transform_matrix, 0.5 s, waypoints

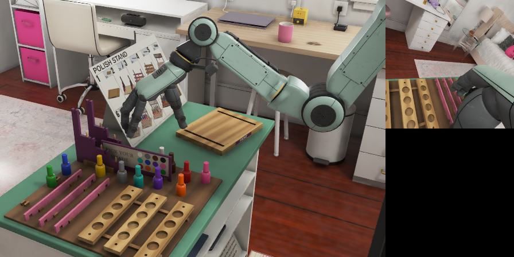R 606 -230 255, 0 0 -100, 100 0 0, 115, tips 19 -13 148, 27 125 149, 5 126 150, -16 126 145. Base. Camera 849 744 803, -29 -83 -48, -95 32 2
matrix: 0.000 1.000 0.001 0.606 1.000 0.000 -0.001 -0.230 -0.001 0.001 -1.000 0.255; gripper: 0.115; thumb: 0.019 -0.013 0.148; index: 0.027 0.125 0.149; middle: 0.005 0.126 0.150; ring: -0.016 0.126 0.145
base: 0.000 0.000 0.000

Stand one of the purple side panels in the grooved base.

matrix: 0.000 1.000 0.000 0.608 1.000 0.000 0.000 -0.231 0.000 0.000 -1.000 0.254
base: 0.087 0.000 0.000
